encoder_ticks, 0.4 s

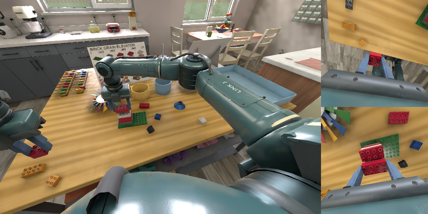R joints 92 3 -96 61 94 -86 66, 538 17 918, 1 -1 -100, -15 -99 1, 63. L joints 122 62 -112 126 104 -87 62, 357 247 1000, 1 1 -100, 3 -100 -1, 30. Torso joints 366. Base. Head -20 44. Camera 107 -28 1298, 68 -25 -69, -34 -94 0
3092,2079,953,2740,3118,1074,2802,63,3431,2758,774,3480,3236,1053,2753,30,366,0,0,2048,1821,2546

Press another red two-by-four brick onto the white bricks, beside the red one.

3072,2074,946,2729,3104,1090,2799,53,3431,2758,774,3480,3236,1053,2753,0,366,0,0,2048,1821,2546
